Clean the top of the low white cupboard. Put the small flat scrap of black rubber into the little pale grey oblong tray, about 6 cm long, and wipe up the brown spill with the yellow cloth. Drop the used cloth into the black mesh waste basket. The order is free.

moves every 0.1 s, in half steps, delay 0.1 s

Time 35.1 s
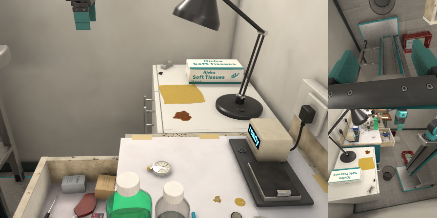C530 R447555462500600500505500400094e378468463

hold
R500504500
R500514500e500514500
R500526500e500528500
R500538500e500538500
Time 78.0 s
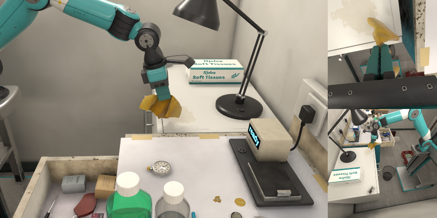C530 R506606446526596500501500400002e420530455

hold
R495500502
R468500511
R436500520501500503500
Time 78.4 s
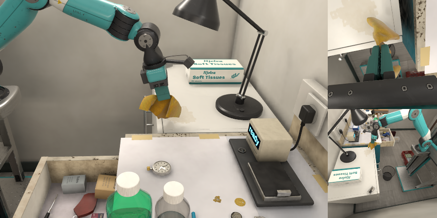C530 R503606447526597500501500400002e418528456

R410498526500500504500
R393500530500500506500
R385498534
R383500535500500506500
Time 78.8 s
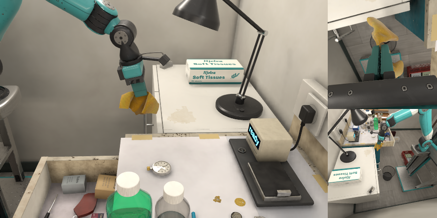C530 R481606454524597500501500400002e403516459

R384502536
R387506534501502507500
R385518534501502507500
R395536531499500508500
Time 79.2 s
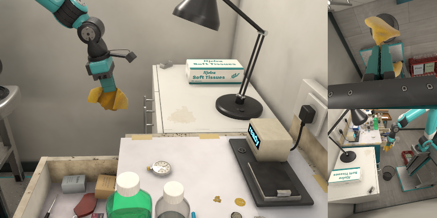C530 R456608461520598500500500400002e387508462

R407564527499500508500
R426592522501500507500
R454610514501500507500
R475620507500500506500
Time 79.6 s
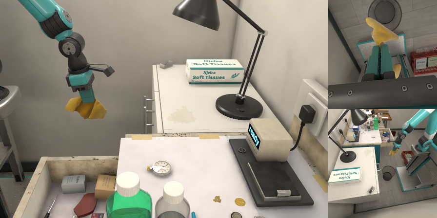C530 R439627466514599500500500400002e393510464

R490622503500500506500
R496626500500500504500
R500624500500500504500
R500626500500500504500
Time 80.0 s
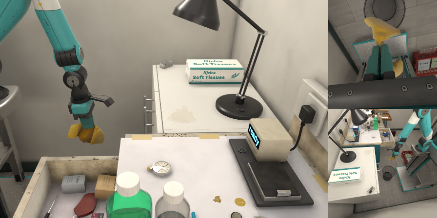C530 R438655466510600500500500400002e419528466

R500626500500500504500
R500624500500500504500
R498622499500500504500
R498622499500500504500
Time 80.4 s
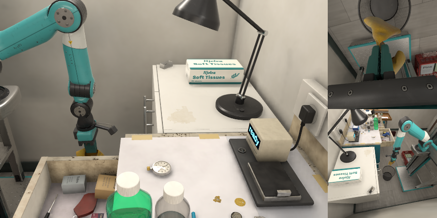C530 R438683466506600500501500400002e437555466

R500616500
R500612500499500504500
R498606499499500504500
R498602499500500504500
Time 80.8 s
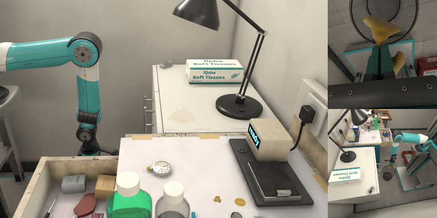C530 R438708466503600499501499400002e444580467

R500598500
R500594500501500503500
R498576499
R498558499499500502500
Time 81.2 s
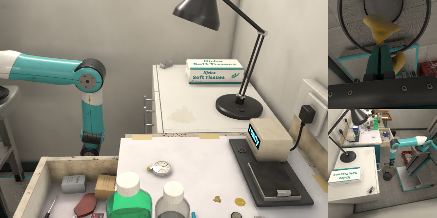C530 R437728466500600500501500400002e444600466

R500530500
hold
hold
hold
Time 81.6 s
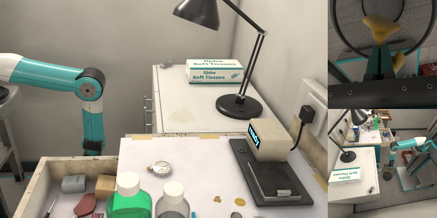C530 R437732466500600500501500400002e444604466

hold
hold
hold
hold
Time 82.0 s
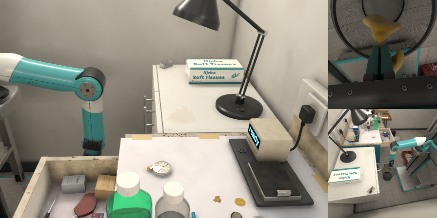C530 R437732466500600500501500400002e444604466

hold
hold
hold
hold
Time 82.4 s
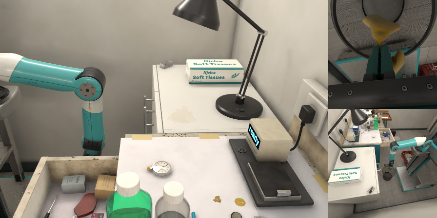C530 R437732466500600500501500400002e444604466

R500500500500500500540
R500500500500500500540
R500500500500500500540
R500500500500500500532
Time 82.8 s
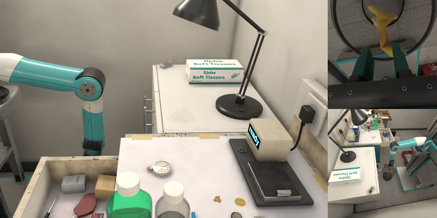C530 R437732466500600500501500400053e444604466

hold
hold
R500500500500500500506
R499486502501500509500
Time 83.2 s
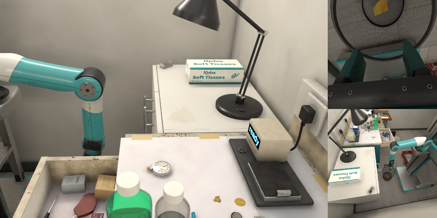C530 R437732466500600500501500400072e444604466

R497460501501500520509
R496438500500500526500
R494430500500500532508
R492424499499500534500
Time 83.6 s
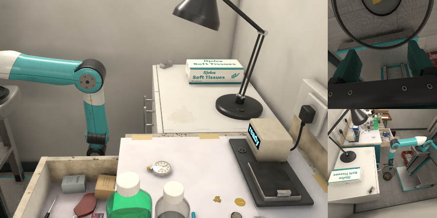C530 R437721466482598500501500400089e445593466

R494422500499500534505
R494432500500500532500
R496448500500500526500
R497468501500500515500
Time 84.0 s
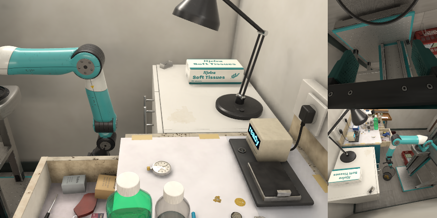C530 R435706466460592500501500400094e445583466

R499486502500500506500
hold
hold
hold
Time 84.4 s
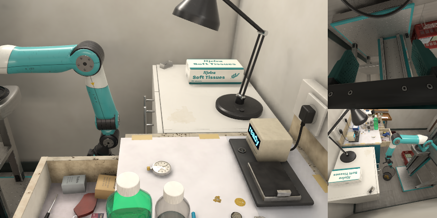C530 R435704466458591499501500400094e444582466

hold
hold
hold
hold
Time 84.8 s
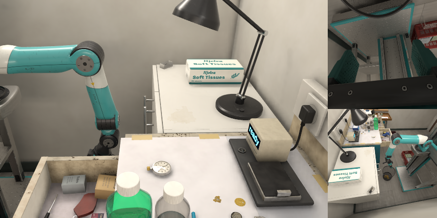C530 R435704466458591499501500400094e444582466

hold
hold
hold
hold
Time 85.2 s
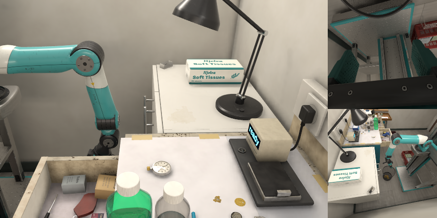C530 R435704466458591499501500400094e444582466

hold
hold
hold
hold
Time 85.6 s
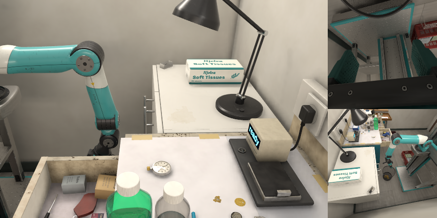C530 R435704466458591499501500400094e444582466

done
